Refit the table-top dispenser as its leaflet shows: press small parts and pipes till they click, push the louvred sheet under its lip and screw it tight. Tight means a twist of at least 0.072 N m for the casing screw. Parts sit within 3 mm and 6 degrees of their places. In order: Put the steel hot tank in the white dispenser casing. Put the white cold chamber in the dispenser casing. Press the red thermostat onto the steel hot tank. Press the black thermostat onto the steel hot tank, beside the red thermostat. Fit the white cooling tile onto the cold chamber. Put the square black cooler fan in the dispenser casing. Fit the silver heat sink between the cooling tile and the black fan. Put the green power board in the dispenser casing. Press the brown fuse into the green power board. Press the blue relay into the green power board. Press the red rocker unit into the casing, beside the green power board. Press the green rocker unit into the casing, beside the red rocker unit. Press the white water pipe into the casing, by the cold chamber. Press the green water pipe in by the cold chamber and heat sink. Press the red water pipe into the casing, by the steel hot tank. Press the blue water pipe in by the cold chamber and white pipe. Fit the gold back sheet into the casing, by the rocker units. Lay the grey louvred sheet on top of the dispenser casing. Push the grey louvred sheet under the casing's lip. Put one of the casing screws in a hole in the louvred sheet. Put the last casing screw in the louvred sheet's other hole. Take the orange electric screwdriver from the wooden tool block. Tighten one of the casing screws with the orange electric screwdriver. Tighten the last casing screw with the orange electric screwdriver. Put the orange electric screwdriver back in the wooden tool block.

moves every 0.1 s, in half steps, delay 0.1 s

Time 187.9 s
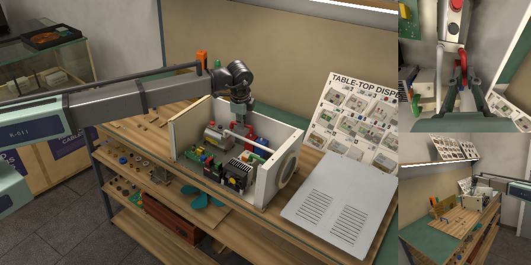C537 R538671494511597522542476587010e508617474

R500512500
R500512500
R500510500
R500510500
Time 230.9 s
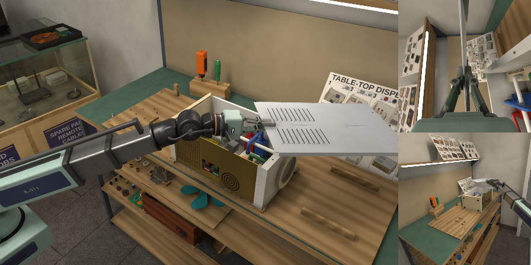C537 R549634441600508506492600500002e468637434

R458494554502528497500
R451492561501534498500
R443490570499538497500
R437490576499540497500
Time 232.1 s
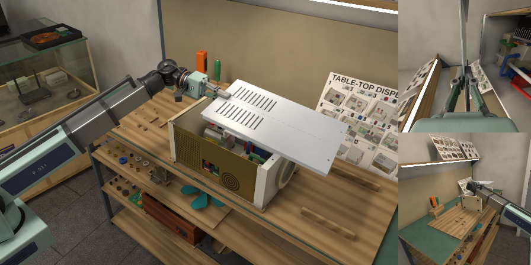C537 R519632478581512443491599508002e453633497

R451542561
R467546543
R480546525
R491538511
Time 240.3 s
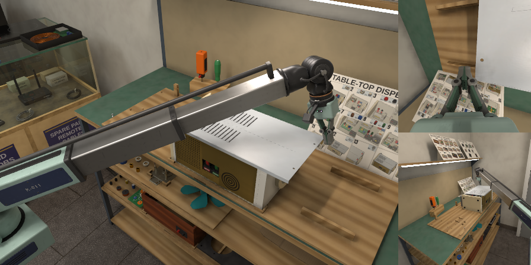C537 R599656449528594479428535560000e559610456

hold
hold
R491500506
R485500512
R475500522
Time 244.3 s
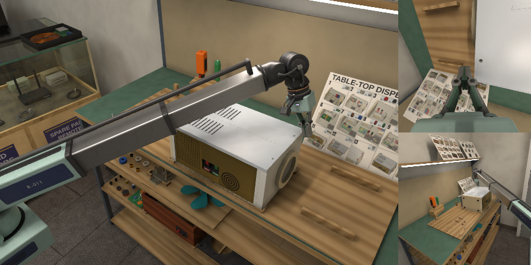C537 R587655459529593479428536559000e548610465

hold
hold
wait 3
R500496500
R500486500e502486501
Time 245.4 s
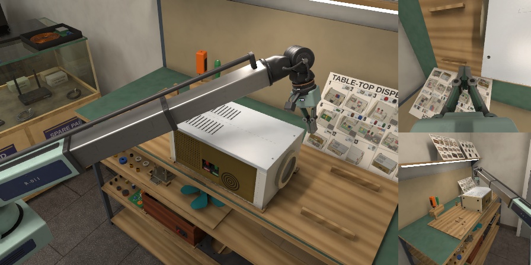C537 R588650458529593479428536560000e548605465

R500428500e502428501
R500424500e503424499
R500430500e503430499
R500434500e502434501
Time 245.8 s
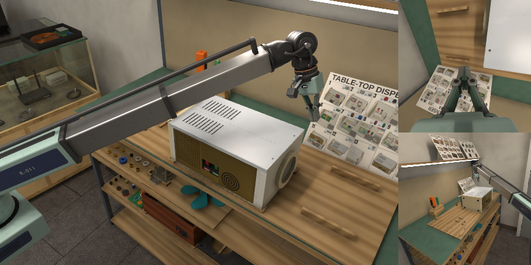C537 R588637458529593479428536560000e548591465

R500438500e502438501
R500438500e502438501
R500440500e502440501
R500440500e502440501
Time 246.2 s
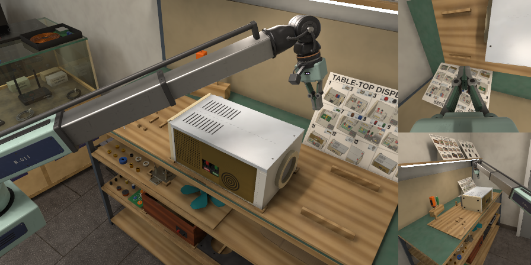C537 R588627458529593479428536560000e548581465

R500438500e502438501
R500438500e502438501
R500438500e502438501
R500438500e503438499
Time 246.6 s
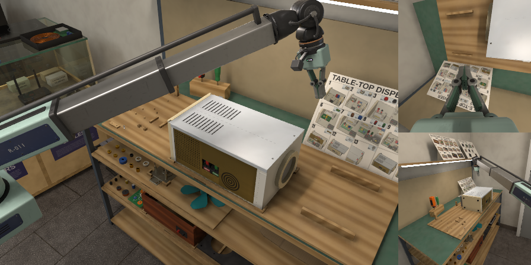C537 R588618458529593479428536560000e548574465

R500440500e503440499
R500440500e502440501
R500440500e502440501
R500442500e502440501
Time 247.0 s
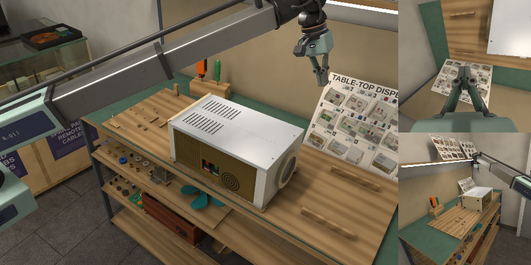C537 R588607458529593479428536560000e548561465

R500446500e502446501
R500456500e502454501
R500468500
R500482500
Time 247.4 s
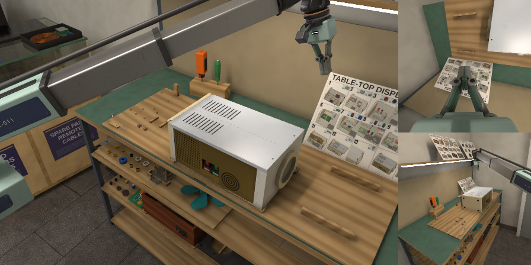C537 R588599458529593479428536559000e548554465

hold
hold
hold
hold
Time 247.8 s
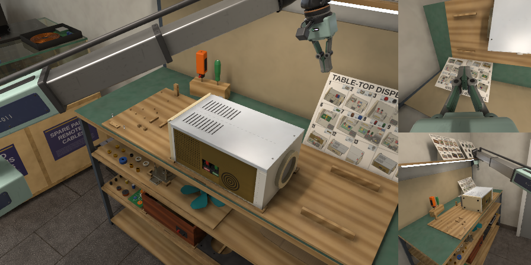C537 R588598458529593479428536560000e548553465

hold
R485506509500498500500
R468514518502496501500
R443526531501494503500
R426534541501490503500
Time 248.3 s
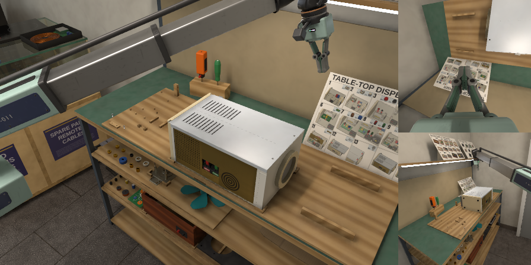C537 R585600459529594479427535559000e547553465

R404544554501486503500
R388552565502480504500
R375558571502478504500
R369562572504474505500
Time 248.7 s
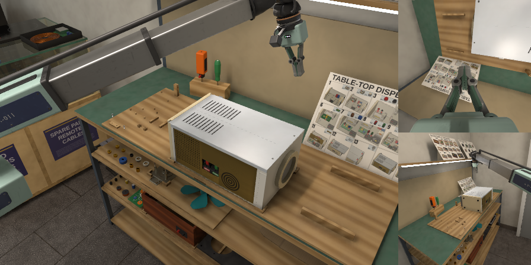C537 R570607468529594482422534553000e533559471

R365564575503472507500
R365564575503470507500
R364564576502468508500
R364564576504468509500
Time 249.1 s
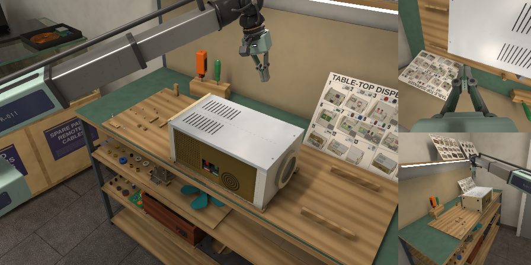C537 R545618482528595489413530538000e507571479

R364564576504466509500
R364564576504464509500
R365564575502462508500
R364564576501462510535
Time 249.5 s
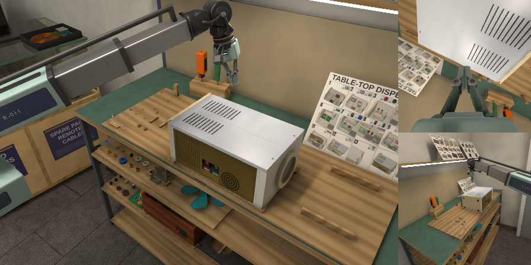C537 R523629494525597495406525521000e487580486

R362564575501462510500
R362564575501462510500
R362564575501460510500
R365564575501460510500
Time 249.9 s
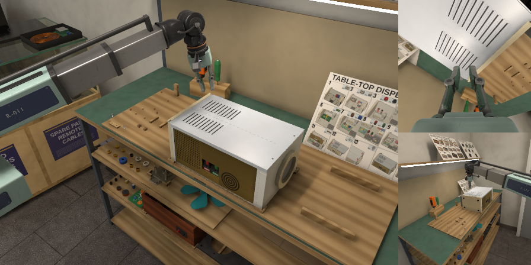C537 R504638505521598500402521503033e473587492

R365564575500460512500
R365562575498460511500
R362564575498460511500
R362564575498460511500
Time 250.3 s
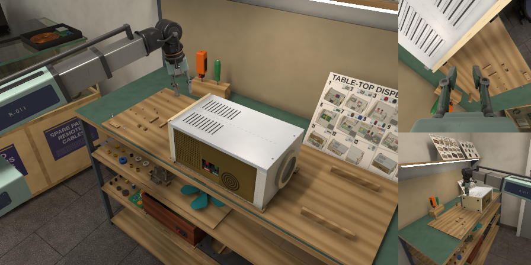C537 R479650519515599504404515477035e451598502

R362564575498462511500
R364564574496462510500
R364562574498462508500
R364562574496464507500
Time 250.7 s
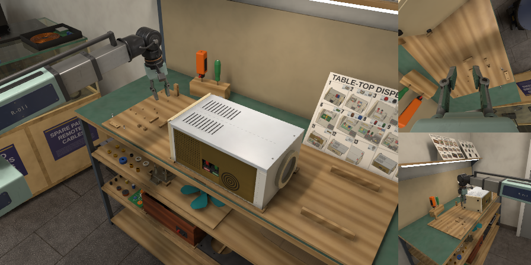C537 R457660531509600504410510457035e434606511

R364562574496466507500
R365564575496466507500
R365564575496468507500
R365564575496468507500
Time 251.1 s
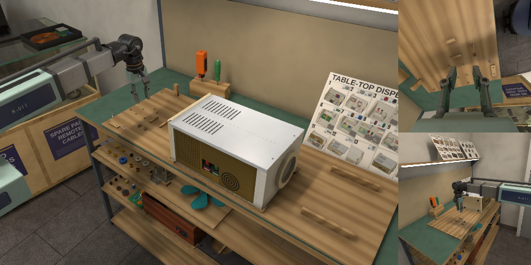C537 R438669541505600503419506442035e421613518

R364564574496472507500
R367566571497474505500
R377566568497478505500
R389564559498480503500
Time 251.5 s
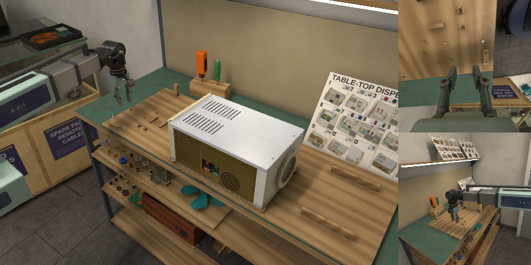C537 R416680553502600501429502430035e404622529

R409558550498484503500
R427552539500488504500
R451544526501492503500
R472536516
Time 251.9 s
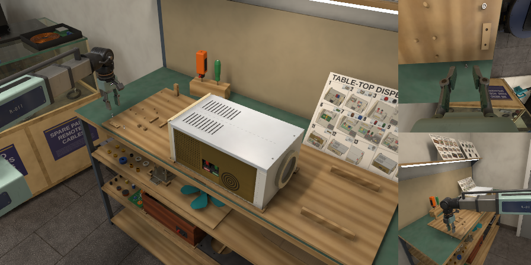C537 R401689561501600500435500424035e392630538

R486522508
hold
hold
R500502500
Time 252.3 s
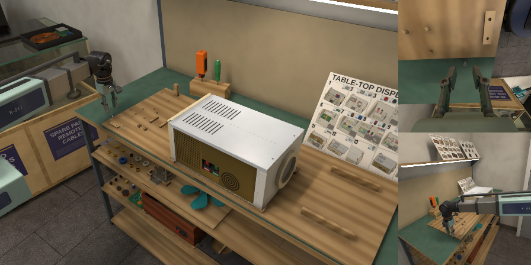C537 R398693563500600500436500423035e389634540

hold
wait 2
R497516501
R496532502
R496542502
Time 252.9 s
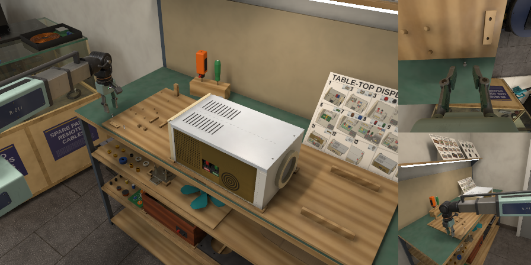C537 R398695563500600500436500423035e389636540

R497538501
R498524499
R498512499
R500504500
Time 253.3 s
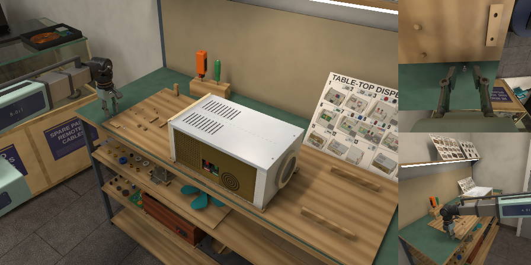C537 R398700563500600500436500423035e388640540

hold
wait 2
R500500500498500499465
hold
hold
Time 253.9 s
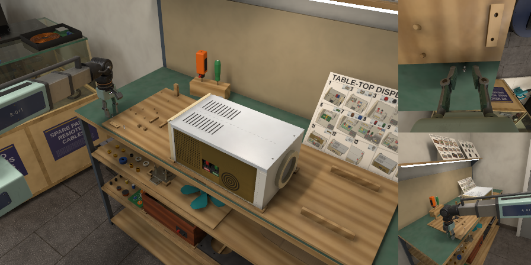C537 R398700563500600500436500423025e388640540

hold
hold
hold
R500496500
R500480500
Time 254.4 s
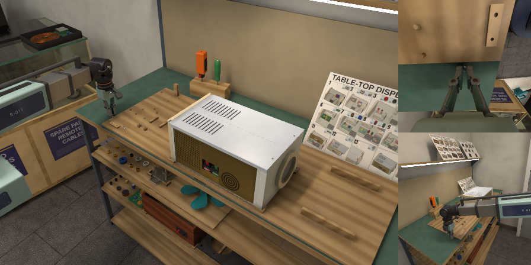C537 R398700563501600500436500423007e388640540

R500458500
R500430500500498500500
R504408498
R510382492499494502500
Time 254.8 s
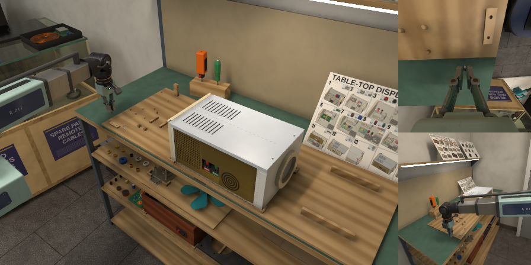C537 R398691563501600500437500423007e388632540

R519364484499494502500
R535356470500492500500
R553358455500492500500
R575374435500490500500
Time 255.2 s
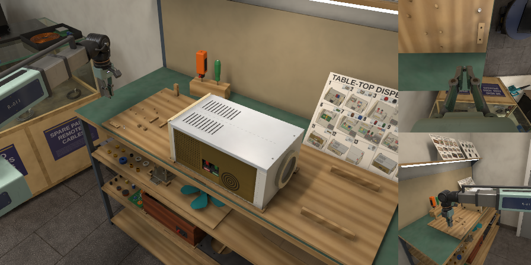C537 R401672560500600500439500421007e390618538

R594394419500490500500
R610420405500490500500
R619442397500488500500
R626462394498488499500
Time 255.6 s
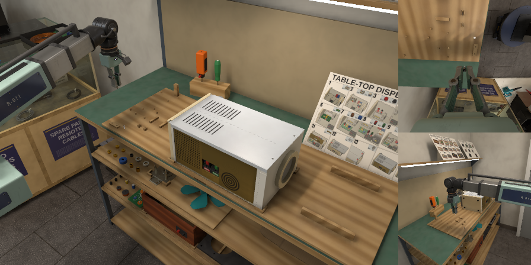C537 R419653545500600501444500417007e406601524

R628476391498488499500
R628484391498488499500
R629486389498488499500
R629488389498486499500
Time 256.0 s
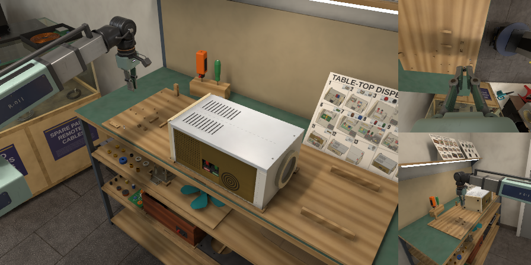C537 R437650530500600500450500414007e419598513

R631488390498486499500
R631488390498486499500
R631486390498486499500
R629486389500486500500
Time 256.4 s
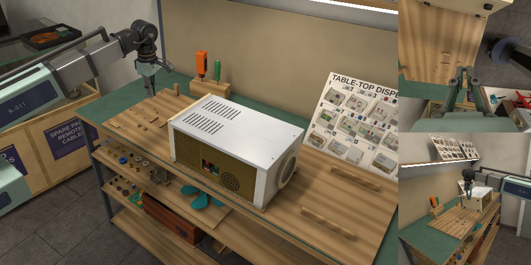C537 R458648512500600500456500410007e437596499

R628486391500486500500
R628488391500488500500
R628488391498488499500
R629488389499488497500
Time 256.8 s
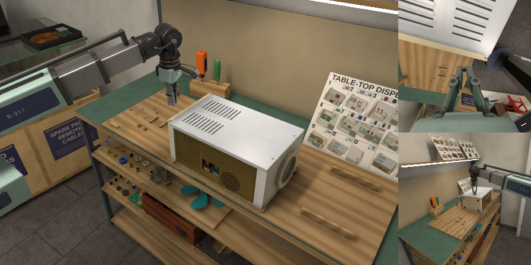C537 R481646492499600500464500407007e460594480

R629486389499486497500
R629486389498488499500
R630486392498488499500
R630488392498488499500
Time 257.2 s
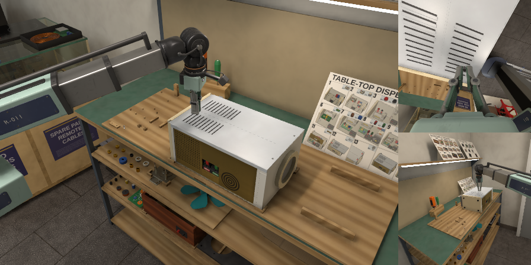C537 R499644476500600500470500405007e474592469

R630488392498488499500
R629488389500488500500
R629488389500490500500
R629492389500490500500
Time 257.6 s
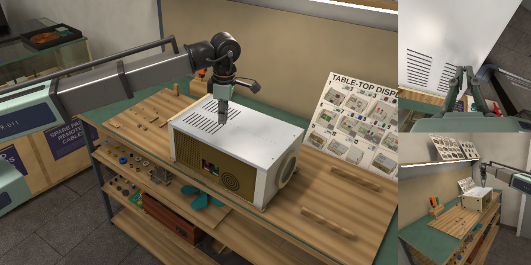C537 R523641457499600500477500403007e500589451

R627496392498492499500
R619506397498492499500
R609514407499494497500
R586528424
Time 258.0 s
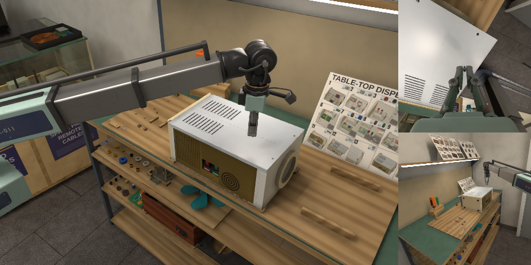C537 R543642440499600500482500402007e519589437

R565536444500496500500
R541540464
R523538481
R510526492
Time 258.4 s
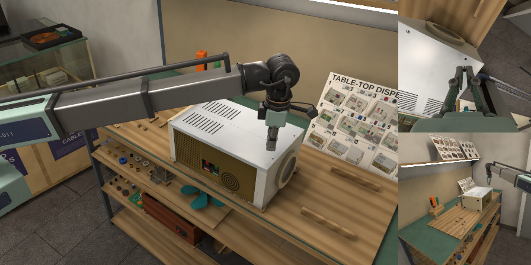C537 R552648432499600500483500401007e527594430

hold
R500504500
hold
hold
hold
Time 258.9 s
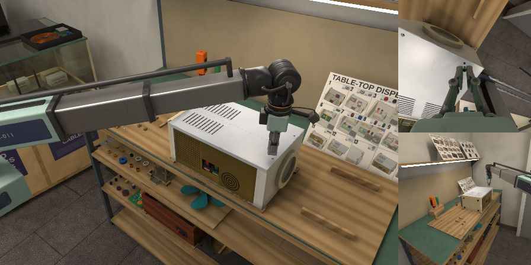C537 R552650432499600500483500401007e528596430

R500504500
R500508500
R500510500
R500512500
R500512500
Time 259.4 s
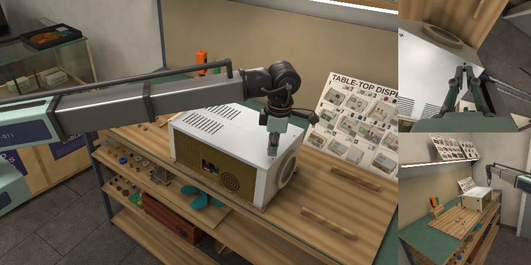C537 R552651432499600500483500401007e528597430

R500514500
R500512500
R500512500
R500512500
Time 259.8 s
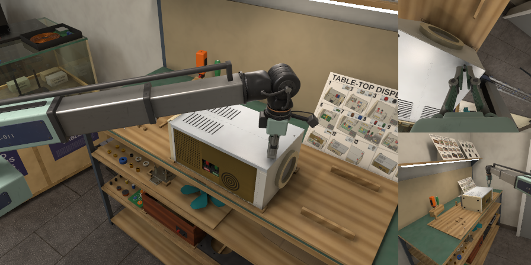C537 R552653432499600500483500401007e528598430

R500514500
R500500500
R500500500500500500500
hold
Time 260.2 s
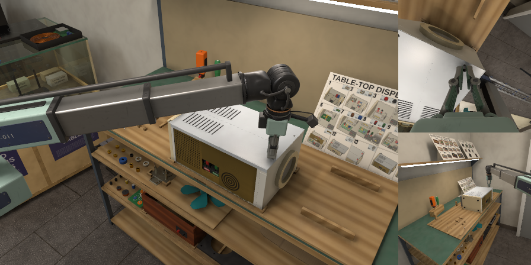C537 R552653432500600500483500401007e527599430

hold
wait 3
R500496500
R501496498
R504496498
